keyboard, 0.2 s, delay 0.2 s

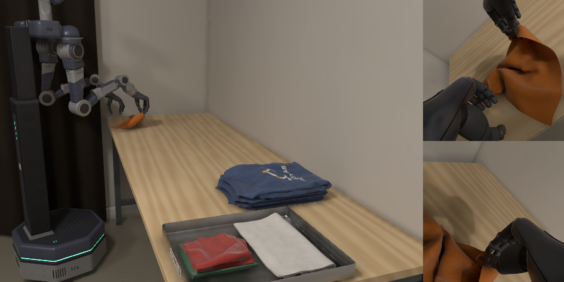R -414 470 2305, 7 100 5, 84 -9 54, 0, tips 14 37 126, 21 53 126, 3 51 127, -13 47 121, -28 49 109. L -603 495 2394, 1 100 0, -97 1 -25, 40, tips 15 -19 124, 21 -75 126, 4 -74 125, -13 -75 121, -27 -76 110. Base. Camera 577, 1 27 96, 100 -2 0

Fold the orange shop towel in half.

R> x1 L> d6 f9 s19 q1 x1
